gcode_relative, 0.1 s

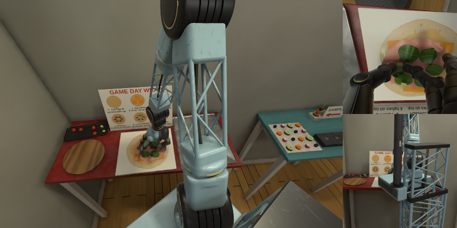R 457 -94 63, 3 4 -100, 52 85 5, 11, tips 0 -18 175, 30 100 175, 0 16 178, -30 100 175. Base. Camera 5 154 840, 56 -43 -71, -60 -80 0

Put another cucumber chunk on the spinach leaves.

G91 G1 X0.1 Y-0.1 Z-4.7 A0.0 B0.0 C0.0 S0.0
M100 (thumb) 0.0 -3.4 0.9
M100 (middle) 0.0 4.4 1.7
